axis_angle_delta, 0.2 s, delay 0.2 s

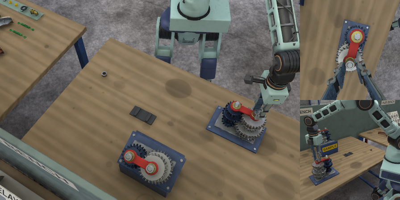R 554 226 188, 0 0 -100, -100 -5 0, 29. Base. Camera 1111 -132 1131, -52 -3 -85, -6 100 0

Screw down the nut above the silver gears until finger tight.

position: 0.0 -0.1 0.0; rotation: 0.00 0.00 1.00 6.8; gripper: 3.7
base: 0.0 0.0 0.0
